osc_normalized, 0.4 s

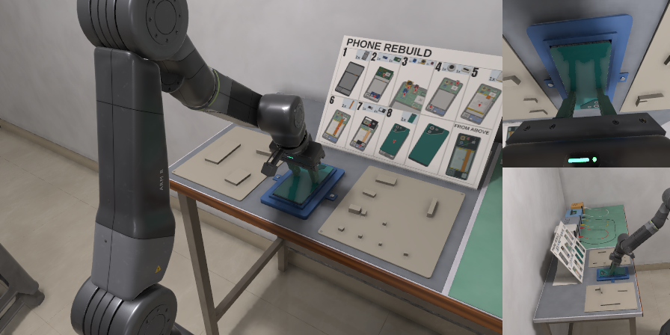R 572 -30 35, 43 -1 -90, 1 100 -1, 40. Base. Camera -126 -405 602, 65 50 -57, 58 -82 -6

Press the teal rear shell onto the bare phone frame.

[0.004, -0.001, -0.053, 0.000, 0.000, 0.000, 0.28, 0.000, 0.000, 0.000]
